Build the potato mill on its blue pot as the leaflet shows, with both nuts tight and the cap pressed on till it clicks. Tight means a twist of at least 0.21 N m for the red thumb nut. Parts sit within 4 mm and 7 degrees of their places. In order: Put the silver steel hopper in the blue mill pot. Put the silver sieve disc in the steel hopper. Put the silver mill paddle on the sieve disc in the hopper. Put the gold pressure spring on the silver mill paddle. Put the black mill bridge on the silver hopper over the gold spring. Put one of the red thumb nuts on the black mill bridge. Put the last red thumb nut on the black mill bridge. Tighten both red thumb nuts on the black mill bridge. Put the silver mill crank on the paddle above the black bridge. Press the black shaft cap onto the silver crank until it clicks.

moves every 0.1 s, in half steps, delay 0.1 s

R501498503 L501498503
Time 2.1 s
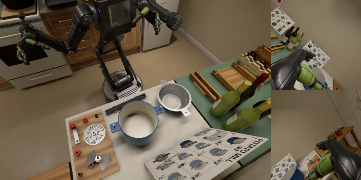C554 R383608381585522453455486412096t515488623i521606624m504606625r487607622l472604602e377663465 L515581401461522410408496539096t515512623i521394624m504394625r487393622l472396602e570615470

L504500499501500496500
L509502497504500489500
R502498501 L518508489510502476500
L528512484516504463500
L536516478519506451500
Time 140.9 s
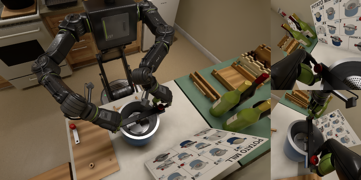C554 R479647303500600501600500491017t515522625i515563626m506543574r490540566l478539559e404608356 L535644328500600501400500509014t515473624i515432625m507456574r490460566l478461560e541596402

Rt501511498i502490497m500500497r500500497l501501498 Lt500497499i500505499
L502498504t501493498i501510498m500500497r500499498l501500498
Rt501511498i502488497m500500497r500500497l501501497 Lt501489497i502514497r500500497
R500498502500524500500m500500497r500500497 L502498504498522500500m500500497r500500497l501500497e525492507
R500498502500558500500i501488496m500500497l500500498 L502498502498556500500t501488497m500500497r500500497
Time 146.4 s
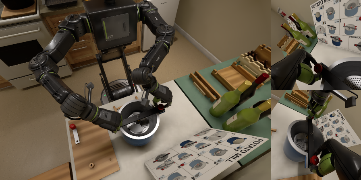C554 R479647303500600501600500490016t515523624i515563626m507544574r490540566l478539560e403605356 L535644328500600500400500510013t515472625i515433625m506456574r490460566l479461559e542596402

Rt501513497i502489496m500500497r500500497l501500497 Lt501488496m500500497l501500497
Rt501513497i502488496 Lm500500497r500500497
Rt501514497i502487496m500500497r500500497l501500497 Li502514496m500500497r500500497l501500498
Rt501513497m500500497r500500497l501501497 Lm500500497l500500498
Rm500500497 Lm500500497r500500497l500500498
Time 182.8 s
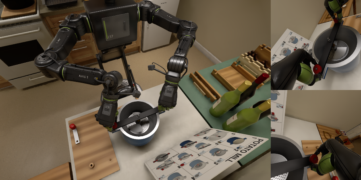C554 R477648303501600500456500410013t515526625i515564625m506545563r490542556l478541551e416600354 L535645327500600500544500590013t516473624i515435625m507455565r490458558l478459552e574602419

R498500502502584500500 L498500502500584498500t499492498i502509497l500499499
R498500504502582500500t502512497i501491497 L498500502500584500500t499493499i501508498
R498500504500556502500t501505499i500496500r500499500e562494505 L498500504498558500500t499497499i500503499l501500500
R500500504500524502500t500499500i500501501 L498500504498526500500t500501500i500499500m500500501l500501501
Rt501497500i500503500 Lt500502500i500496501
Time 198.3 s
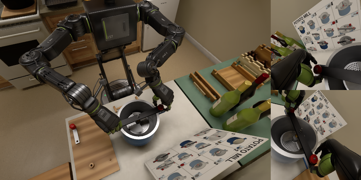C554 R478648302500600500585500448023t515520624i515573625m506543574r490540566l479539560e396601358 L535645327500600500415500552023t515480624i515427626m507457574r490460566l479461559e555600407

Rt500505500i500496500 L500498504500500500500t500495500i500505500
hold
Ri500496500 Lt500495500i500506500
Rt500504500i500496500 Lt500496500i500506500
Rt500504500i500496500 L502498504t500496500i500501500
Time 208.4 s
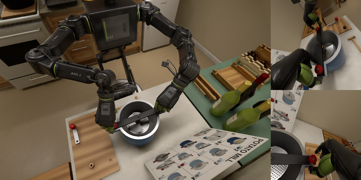C554 R477645303501600500493500400027t515517624i515576625m507543574r490540566l479539559e406594356 L536642327500600499573501568028t515483624i516424626m506457574r490460566l479461560e569606416

R460468513479504493500 L542444517472484495500
R435484519469506490500t500495500i500505500 L562446523463478494500t500501500i500499500
R413508522465508488500 L577448531456472495500
R398528524469510490500t500496500i500504500e398526542 L586450536454468497500t500502500i500498500e573504599
R396542524480512496500t500498500e412526544 L588450541460466497500
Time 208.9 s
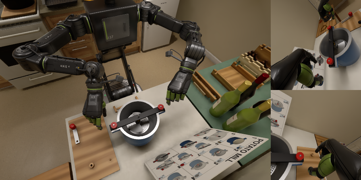C554 R461641306507597476487477404034t515513624i515581625m507543574r490540566l479539559e384597363 L551628331508595469559521578029t515483624i516423626m506457574r490460566l479461560e588606436

R397548522490512501500e420522547 L589450547468464500500t500502500
R401554518500510504500e430516546 L584450552479462506500
R405560517507510505500 L580456560489460509500
R408564515518510504500 L572454571493458511500
R410566513526510505500 L561460584496458514500
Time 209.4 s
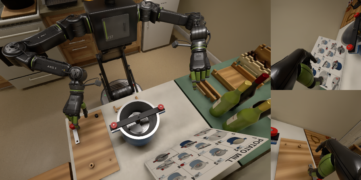C554 R434656311503596472478474406036t515511624i515582625m507543574r490540566l479539559e366602376 L574615345520586453528541587031t515485624i516422626m506457574r490460566l479461560e597605459

R418562510532508504500 L549466592498458514500
R431556508534506504500 L540470601500458514500
R451538506526504501500 L528478606503460512500
R469522504516502500500 L520482607503462512500
R486510502508502501500 L512486602499464512500
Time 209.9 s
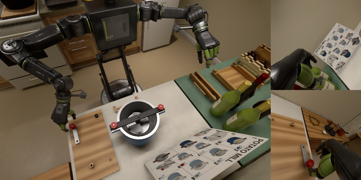C554 R415671314500600499473499404036t515511624i515582625m507543574r490540566l479539559e360603382 L586607374526588461484544588031t515485624i516422626m506457574r490460566l479461560e600602480

L506490589497470510500
L502494567497480506500
L501496542498488504500
L500500520500494502500
hold
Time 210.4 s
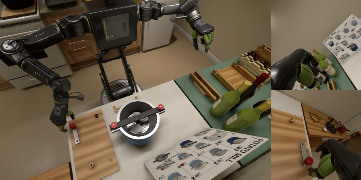C554 R414671315500600500472500404036t515511624i515582625m507543574r490540566l479539559e361603381 L587605390528588462467546582031t515485624i516422626m506457574r490460566l479461560e598600493

hold
L500498500
R500498502t500501500i500499500
R500506502t500506500i500495500
R500516502t500505500
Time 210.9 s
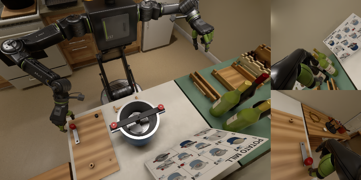C554 R414672314500600500472500404035t515512624i515582625m507543574r490540566l479539559e361603381 L587605389528588463467545583031t515485624i516422626m506457574r490460566l479461560e599600492

R500528502t500501500i500499500
R500536502t500505500i500495500r500500499
R500540502t500499500i500500501r500500501
R500534502t500505500i500494500r500500499
R500524502t500499500i499500500r500500501
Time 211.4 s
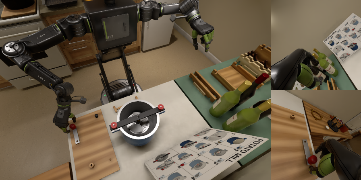C554 R414681315499600500472500404028t515517624i515577626m507543574r490540566l479539559e362606380 L587605389528588463467545583031t515485624i516422626m506457574r490460566l479461560e599600492

R500512502t500504500i500494500
Rt500504500i500495500
Rt500505500i500494500
Rt500505500i500494500
Rt500504500i500494500
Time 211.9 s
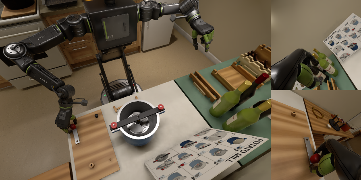C554 R414684315499600500472500404019t515522625i515569626m507543574r490540566l479539560e363606379 L587605389528588463467545583031t515485624i516422626m506457574r490460566l479461560e599600492

R500498502t500504500i500494500
Rt500505500i501494500
Rt500504499i501496499r500500499
Rt500509498i501491497m500500498r500500497l500500498
Rt501514496i502486495m500500497l500500497
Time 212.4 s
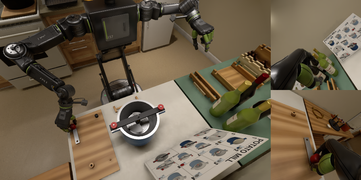C554 R414684315499600500472500404013t515526625i515564626m507543573r490540565l479539559e363606379 L587605389528588463467545583031t515485624i516422626m506457574r490460566l479461560e599600492

R500496500t501514496i502486495m500500497r500500497
R500488502t501515496i502485496m500500497r500500497l501501497
R500474502i502486496m500500497r500500497e496488504
R502456502500498498500m500500497r500500497l501501498e491480507
R509442505500494500500m500500497r500500497l500500498
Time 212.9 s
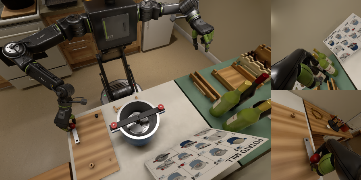C554 R414679315500600500473500404012t515526624i515563625m507544568r490540561l479540555e362604380 L587605389528588463467545583031t515485624i516422626m506457574r490460566l479461560e598600492

R523434511500486500500
R541426515500476498500t502515496m500500497r500501497l500500498
R556428519500466498500
R570430522500458498500
R576434521500456498500m500501498r499501499l500501499
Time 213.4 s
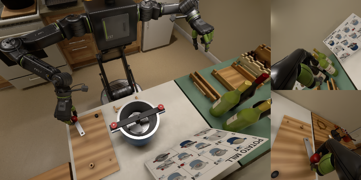C554 R427661318501600501498501400012t515526624i515563625m507544565r490541557l479540552e361601381 L587605389528588463467545583031t515485624i516422626m506457574r490460566l479461560e599600492

R577436517500456498500
R577434513500454498500
R575436509500454496500r500501499l500501499
R574438505498454496500e529474475
R572442501498454496500e531476474
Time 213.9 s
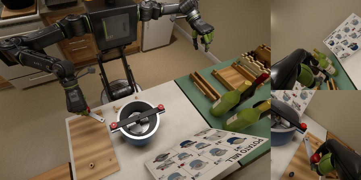C554 R448644321503600502539500408012t515526624i515563625m507545563r490542556l478542551e367596375 L587605389528589463467545583031t515485624i516422626m506457574r490460566l479461560e599600492

R573446493498456496500e540484468
R574456489498456496500e544488467
R573462482498454496500e550490466
R571466478498454496500e554490466
R572470474498454496500
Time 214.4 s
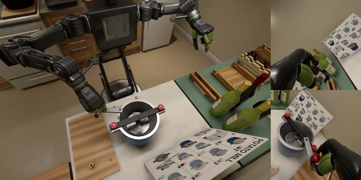C554 R468633316506600503574498432012t515526624i515563625m507545563r490542556l478542551e380592365 L588605389528588463467545583031t515485624i516422626m506457574r490460566l479461560e598600492

R572474470497456494500
R568482470497458494500
R558494471496462496500
R545506477498470498500
R528516485498480498500
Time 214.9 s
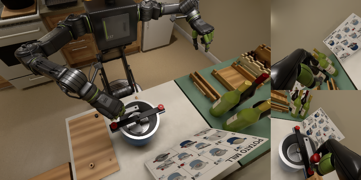C554 R486630308508600504593494463012t515527624i515563625m507545563r490542556l478542551e399594357 L588606389528589463467545583031t515485624i516422626m506457574r490460566l479461560e598600493

R513518493498490498500
R502514498
R498506502
hold
hold
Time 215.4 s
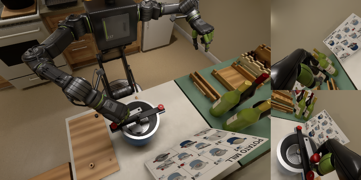C554 R488634307509600504594493467012t515527624i515563625m507545563r490542556l478542551e402596357 L588605389528588463467545583031t515485624i516422626m506457574r490460566l479461560e598600493

hold
hold
hold
R496498502
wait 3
R498500500500500502500
R498502500
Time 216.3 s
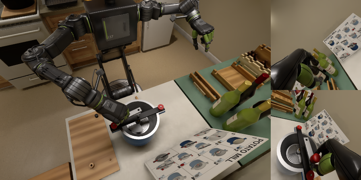C554 R487634307508600504594494467012t515527624i515563625m507545563r490542556l478542551e402596357 L588605389528589463467545583031t515485624i516422626m506457574r490460566l479461560e598600493

R498506500502502504500
R498510498501504508500
R498510498501504508500
R498510498501502508500
R498508500501502506500
